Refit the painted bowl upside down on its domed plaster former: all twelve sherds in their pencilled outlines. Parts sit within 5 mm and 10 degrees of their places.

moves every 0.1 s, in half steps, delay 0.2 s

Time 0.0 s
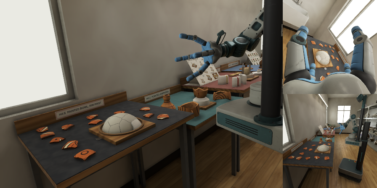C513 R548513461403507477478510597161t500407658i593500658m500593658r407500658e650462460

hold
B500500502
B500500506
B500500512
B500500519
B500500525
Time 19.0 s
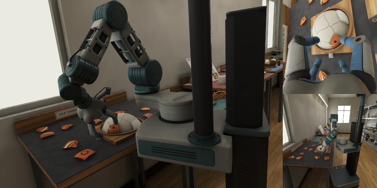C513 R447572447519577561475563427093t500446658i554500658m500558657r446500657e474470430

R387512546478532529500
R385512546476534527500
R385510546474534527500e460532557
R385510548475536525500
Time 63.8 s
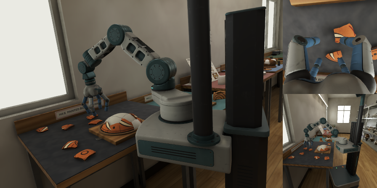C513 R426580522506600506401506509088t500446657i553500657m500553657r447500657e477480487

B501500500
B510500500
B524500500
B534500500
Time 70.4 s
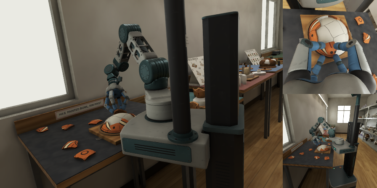C513 R461575496514573433404527509041t500468656i529500656m500528655r464500658e488478511

R499512494502498498500
R501508496
hold
R500502500
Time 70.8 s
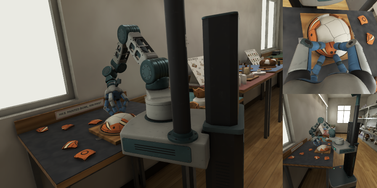C513 R460578494516574434404528508041t500468656i529500656m500528655r464500658e486479510

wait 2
Rm500485494r524500491
Rt500505498i493500496m500494497r515500494
Rt500491501i510500501m500511502r498500499
Rt500481501i522500502m500523502r485500500
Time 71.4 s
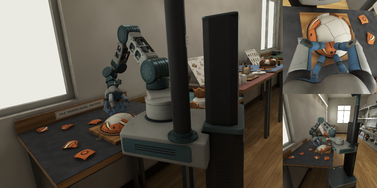C513 R460578494516574434404528508041t500468656i529500655m500528655r464500658e486479510

Rt500479501i525500502m500526502r482500500
Ri518500501m500518501
Rt500495500i508500500m500508500r483500501
Rr482500501
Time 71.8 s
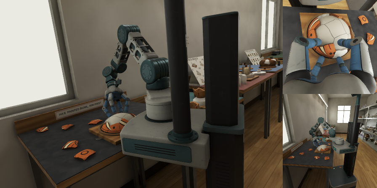C513 R460578494516574435404528508083t500448657i550500657m500550657r459500656e486479510

Rr481500501
R500502502r479500502
Rr478500502
R499502504r476500502
R499500506r475500502
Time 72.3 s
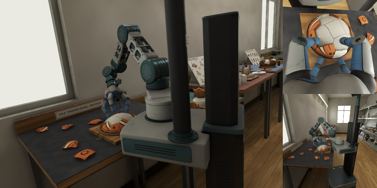C513 R460578494516574435404528508086t500447657i552500657m500552657r456500655e486478510

R499494510r474500502
R498488514r474500501
R494476519r494500500
R485470524502500500500r501500500
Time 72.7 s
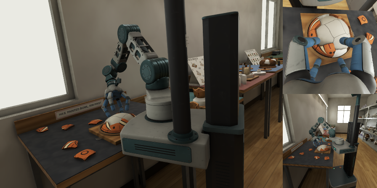C513 R460576496516574435404528508086t500447657i552500657m500553657r438500658e487478510

R463474520510500503500r511500500
R438484512518500504500r512500500
R413498501526498505500
R396510493529498508500r506500500
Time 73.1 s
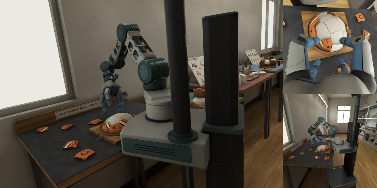C513 R450571500514580442404525511086t500447657i552500657m500553657r444500658e484476508

R388514490533498508500
R388514490535500508500
R386514490535500510500
R386514490535498510500
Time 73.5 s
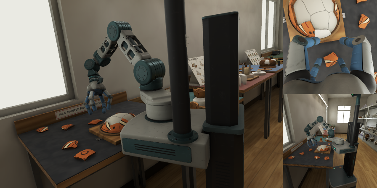C513 R426574498510592463402516514086t500448657i552500657m500553657r447500658e473475498

R387514488535498508500
R387516488535498508500
R393516488533498508500
R404514492531500508500
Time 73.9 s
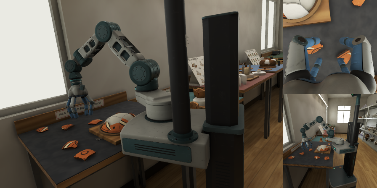C513 R401577496504599486401507515086t500448657i552500657m500553657r447500658e459476487

R428510493523500507500e460520467
R454506496516500504500
R480504501508500503500
hold
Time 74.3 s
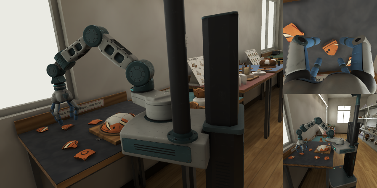C513 R388579495501600500401501516086t500448657i552500657m500553657r448500658e450480480

hold
hold
R502514500502500500500t500505500i495500500m500495500r505500500
R502526500
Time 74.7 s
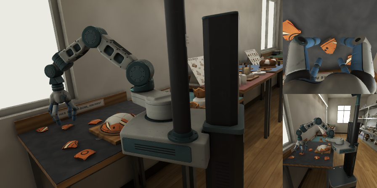C513 R387579496500600501401500516086t500448657i552500657m500553657r448500658e449481479

R502534502t500505500r505500500
R502536502t500505500i495500500m500495500r505500500
R502528500t500505500i495500500m500495500r505500500
R500516500t500505500i495500500r506500500
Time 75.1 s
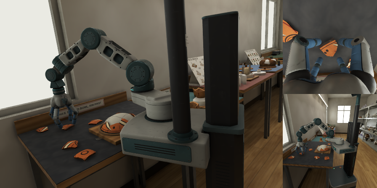C513 R388587496501600502401500516074t500454657i547500657m500547657r453500658e447483480

Rt500505500i495500500m500495500r506500500
Rt500505500i495500500m500496500r506500500
R500500500t500504500i495500500m500496500r506500500
Rt500504500i495500500m500496500r506500500
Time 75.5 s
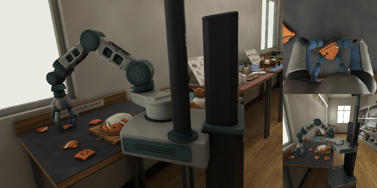C513 R388588496500600502401500516062t500460657i541500657m500542657r460500658e446484480

Rt500504500i495500500m500496500r506500500
Rt500504500i500500501m500496500r501500500
Rt500504500i501500500m500496500
Rt500505500m500496500
Rt500499500m500496500
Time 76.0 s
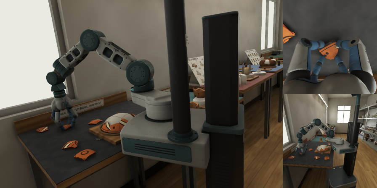C513 R388588496500600502401500516052t500466658i540500658m500536658r463500658e447484480

Rt500503499i493500498m500496499r507500498
Rt500505498i490500498m500493498r510500497
hold
Rt500505499m500493498
Rt500504499i495500498m500494498r506500498
Rt500504499i494500498m500494498r507500498
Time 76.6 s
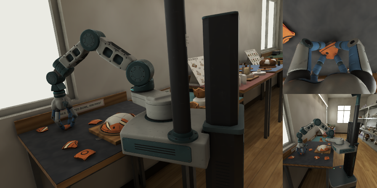C513 R388588496500600502401500516043t500469656i533500656m500531656r469500656e447484480

Rt500504499i492500498m500494498r508500498
R500500500t500504499i491500497m500492498r510500497
R500494500t500504498i490500496m500491497r511500496
R500476500t500505498i488500496m500490497r512500496
R502460500t500506498m500489496r514500495
R500456500t500507498i486500495m500488495r515500494
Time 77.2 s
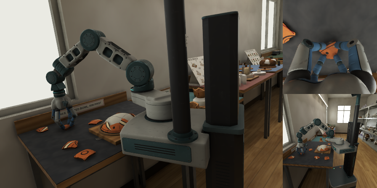C513 R388586496500600502401500516041t500471656i533500656m500531656r469500657e447483480

R500464500t500508497i485500494m500486494r516500493
R498478500i484500494m500485494r517500493
Rt500509496i482500493m500484493r518500492
Rt500510496i481500492m500483493r520500492
